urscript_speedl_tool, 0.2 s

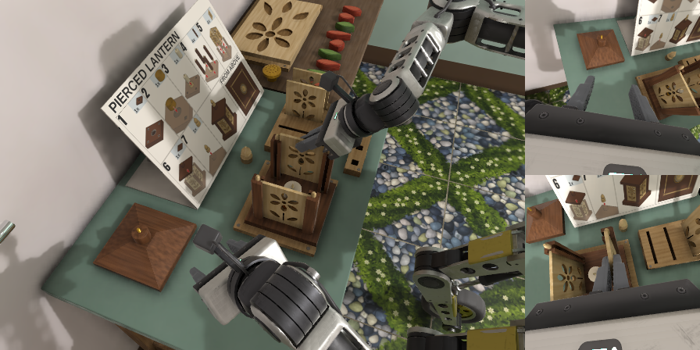R 71 586 513, -63 74 24, 36 0 93, 5. L -79 537 241, -47 70 54, 75 0 66, 58. Base. Camera 746, -2 80 60, 100 2 0

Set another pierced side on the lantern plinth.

speedl(in_tool([-0.049, 0.000, 0.055, 0.00, 0.00, 0.00]), a=5) # right
rq_move(254) # right
speedl(in_tool([0.000, 0.000, 0.000, 0.00, 0.00, 0.00]), a=5) # left
rq_move(121) # left
set_base([0.000, 0.000, 0.00])
